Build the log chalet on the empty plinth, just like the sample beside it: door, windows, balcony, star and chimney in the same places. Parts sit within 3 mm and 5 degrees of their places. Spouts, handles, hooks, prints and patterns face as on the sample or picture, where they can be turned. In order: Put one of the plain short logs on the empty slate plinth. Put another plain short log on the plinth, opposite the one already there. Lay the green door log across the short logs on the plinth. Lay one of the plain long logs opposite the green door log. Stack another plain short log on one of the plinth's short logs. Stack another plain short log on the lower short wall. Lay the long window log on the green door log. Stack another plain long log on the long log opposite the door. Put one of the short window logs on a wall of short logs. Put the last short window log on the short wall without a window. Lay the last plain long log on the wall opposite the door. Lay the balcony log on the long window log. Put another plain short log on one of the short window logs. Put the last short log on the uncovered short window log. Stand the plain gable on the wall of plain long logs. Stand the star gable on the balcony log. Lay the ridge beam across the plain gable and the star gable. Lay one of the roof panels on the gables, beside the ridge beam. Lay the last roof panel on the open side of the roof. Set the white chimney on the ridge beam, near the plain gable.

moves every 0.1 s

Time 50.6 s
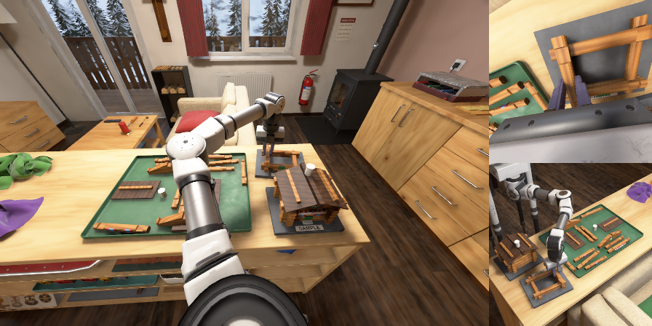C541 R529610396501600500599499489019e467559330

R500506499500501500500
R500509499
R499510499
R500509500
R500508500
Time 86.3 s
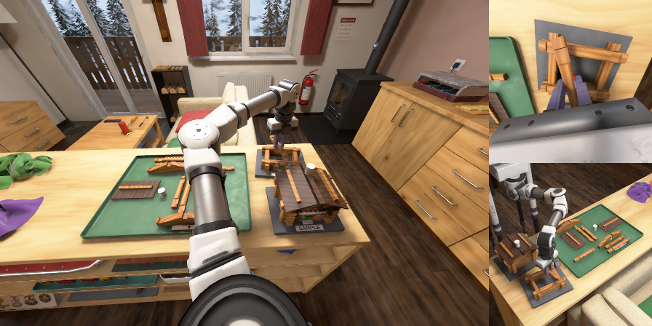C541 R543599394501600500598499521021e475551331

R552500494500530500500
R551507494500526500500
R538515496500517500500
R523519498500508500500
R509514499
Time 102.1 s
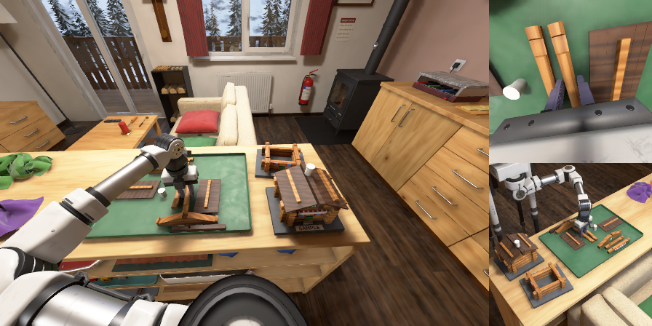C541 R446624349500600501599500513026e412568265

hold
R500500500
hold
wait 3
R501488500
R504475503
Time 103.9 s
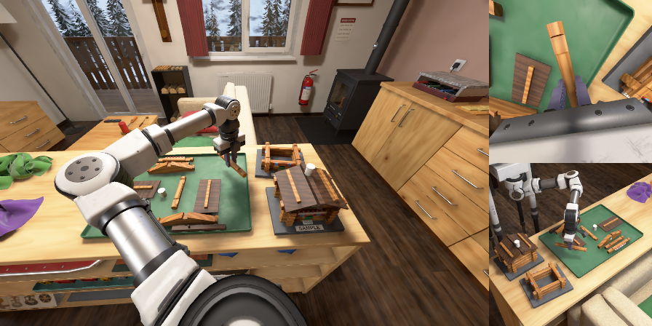C541 R492604375501600500575500566019e434552305

R554490532501476500500
R555490532500476500500e548494539
R555490533500476500500e551498537
R555489533501476500500
R554490532501476501500
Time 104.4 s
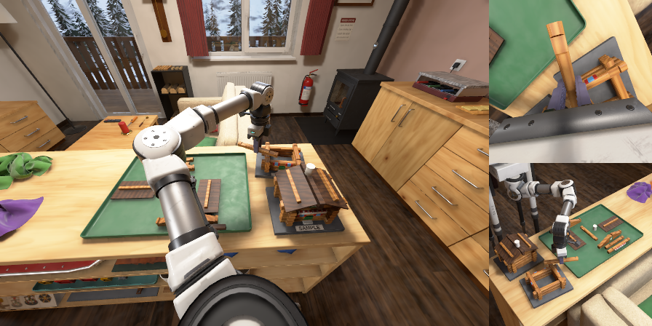C541 R519599391501600500542500591019e459549324

R554492532501477501500
R554497532501479500500
R551504530501483500500
R537513522501490500500
R521519513501496500500
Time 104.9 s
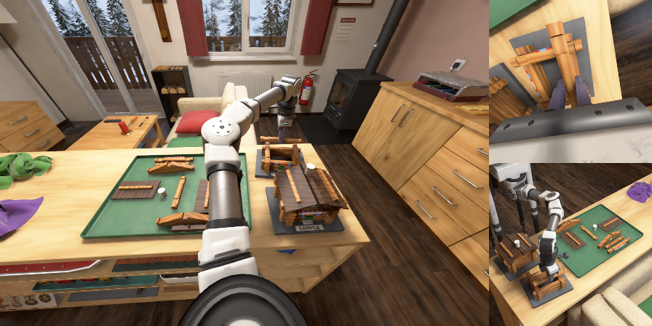C541 R545599405501600499512500599019e489551334

R507515506
R502506502500500500500
hold
hold
R499500500
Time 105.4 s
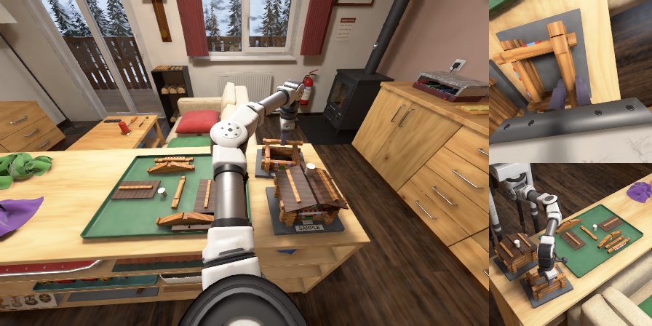C541 R547603406500600500511500599019e492553335

hold
R500501500
R500505500
R500509500500500499500
R499510500
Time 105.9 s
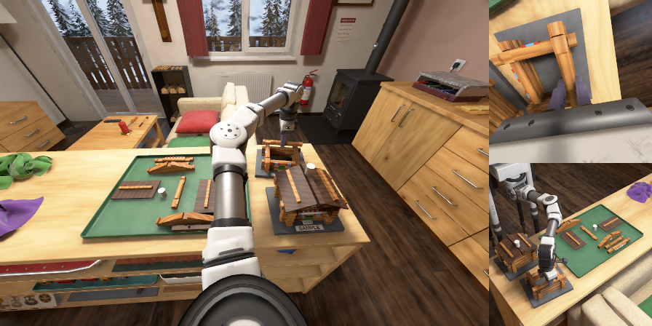C541 R547605406501600500511500599019e491554335

R499509500
R500508500
R501507500
hold
R500501500
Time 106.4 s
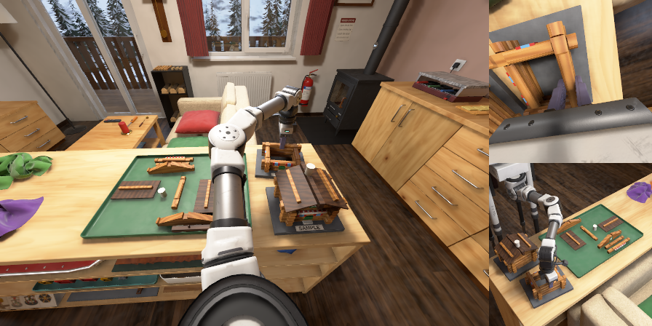C541 R547608406501600500511500599019e490556335

hold
hold
R500501500500500500516
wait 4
R500500500
R500494500
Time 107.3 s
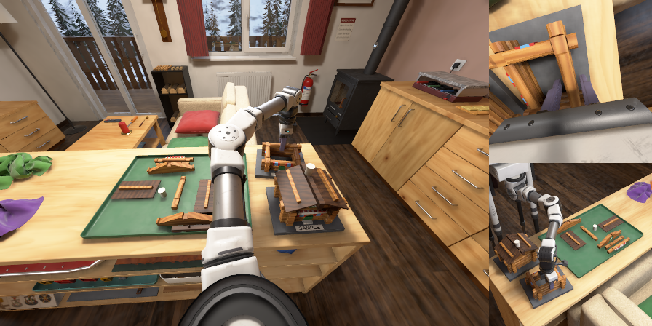C541 R547608406501600500511500599035e490556335

R499482500
R487474502
R466476505500499500500
R447485508500498500496
R439496509
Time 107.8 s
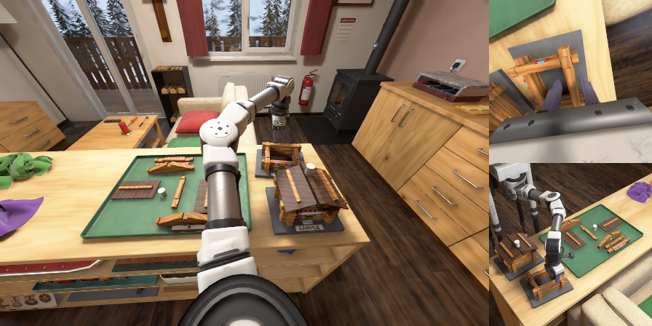C541 R535599408501600500510500600035e484551333

R437503508500498500500
R436506507500498501500
R436506506500498501500
R437506505500498500500
R437506503500497500500
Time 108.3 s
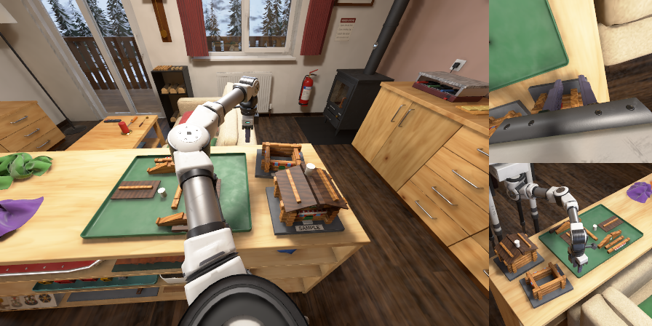C541 R504601412501600500507499600031e468552329

R436506501500497500500
R436506500
R436506498500498500500
R437506496500497501500
R437506493500497501500
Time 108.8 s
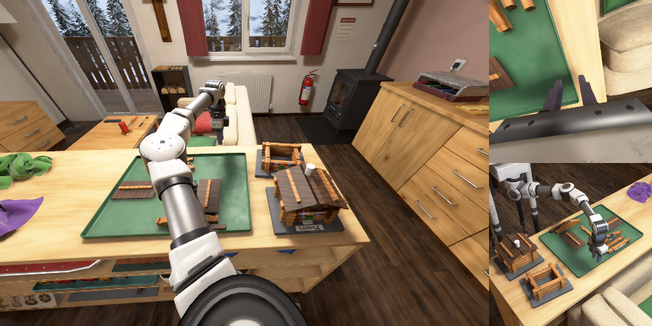C541 R472604412501600501502499600031e455554323

R438506491500498500500
R438507488500498500500
R438507487500497500500
R438506485
R439507485500498500500
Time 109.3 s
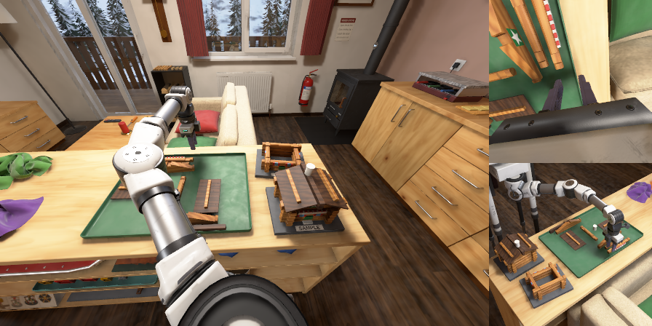C541 R441607407501600501498499600031e444557316

R441509485500498501500
R450511487
R463513490
R479511495
R491507498
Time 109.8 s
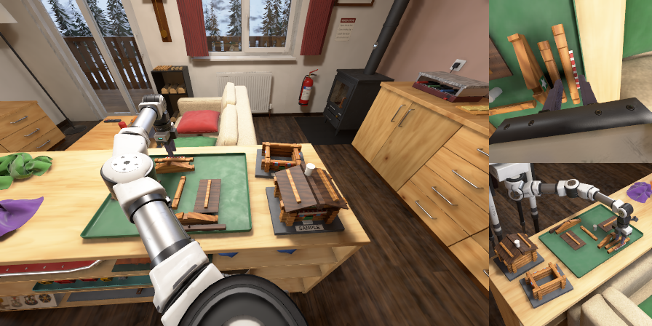C541 R419612401500600501496499600031e439561313

R497502500500499500500
R500500500
hold
R501501500
R501507501
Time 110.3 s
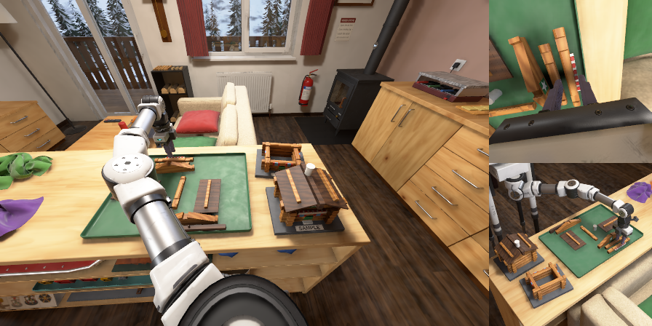C541 R418613401500600501495499600031e439561313

R502515502
R502519501499501500500
R501519500
R500516500
R500514500501500500487
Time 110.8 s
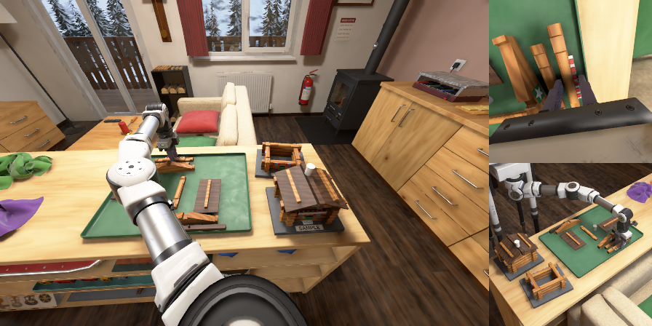C541 R418622402500600500496500600031e439565313

R500509500
R500504500
hold
hold
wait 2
R501488500
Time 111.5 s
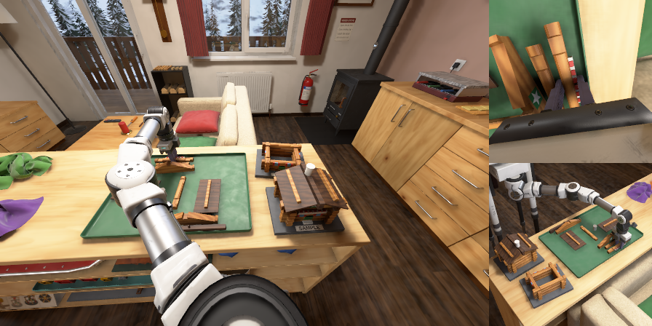C541 R418624402500600501496499600026e438566313

R505476499500501500500
R521467497500506500500
R538470494499513500500
R546478493499522500500
R545487493499529499500
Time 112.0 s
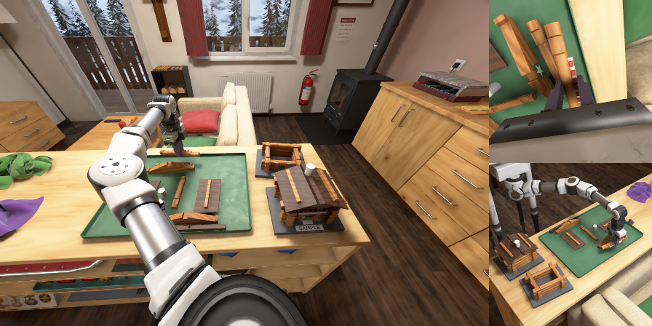C541 R429612400500600501508499600026e436558309

R541493493500532499500
R539494494500533499500
R538494494500533499500
R539494494499533500500
R539495494500533500500
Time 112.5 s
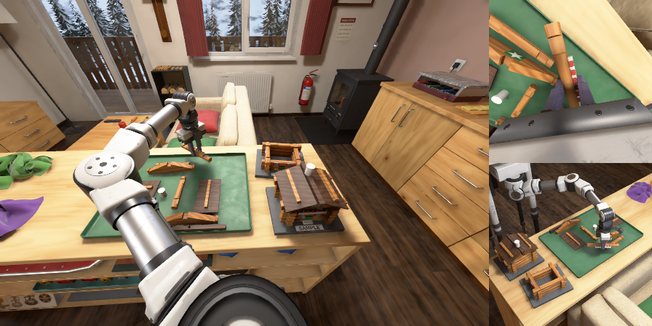C541 R451608396500600500564500577026e435555307

R539494494500533500500
R539495494500532499500
R539494494499532499500
R539494495499533499500e506502506
R538494495500533500500e507502508
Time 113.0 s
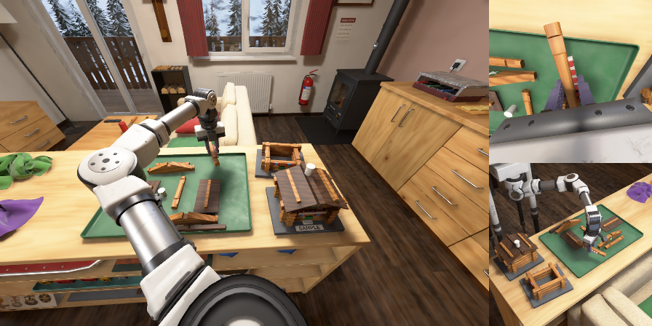C541 R470605393501600500595499530026e437554309

R538495494500533500500
R539494494500532500500
R539494494499532499500
R539494494499533499500
R538495494500533500500
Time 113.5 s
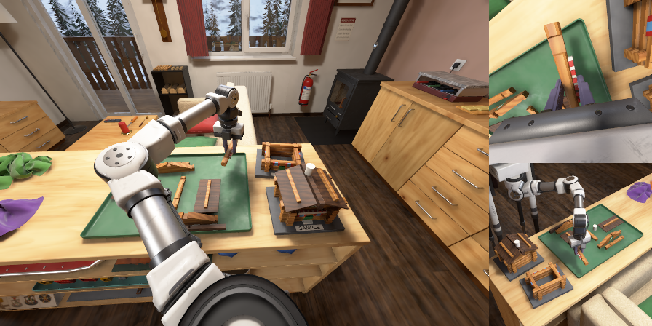C541 R489602390501600500596499473026e442554313

R538494494500533500500
R538494494500532500500
R539494494500532499500
R539495495500532499500
R539494495500533500500
